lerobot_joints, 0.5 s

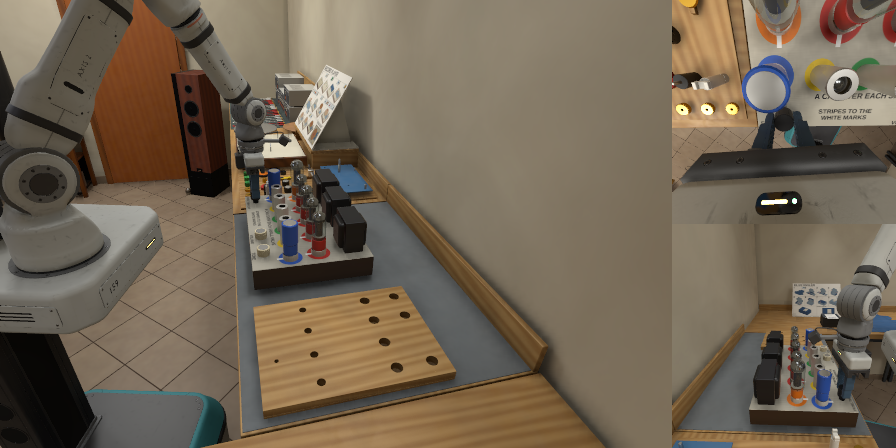R joints -51 30 116 0 34 31, 358 366 95, 0 0 -100, 33 -94 0, 26. Torso joints 507. Base. Camera 589 -606 532, 0 88 -48, 100 2 3
{"j1.pos": -50.8, "j2.pos": 30.2, "j3.pos": 115.7, "j4.pos": 0.1, "j5.pos": 34.3, "j6.pos": 31.2, "grip.pos": 24, "t1.pos": 506.9, "forward.pos": 0.0, "left.pos": 0.0, "turn_left.pos": 0.0}

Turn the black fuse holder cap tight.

{"j1.pos": -50.8, "j2.pos": 30.3, "j3.pos": 115.8, "j4.pos": 0.1, "j5.pos": 34.1, "j6.pos": 31.7, "grip.pos": 34, "t1.pos": 506.7, "forward.pos": 0.0, "left.pos": 0.0, "turn_left.pos": 0.0}
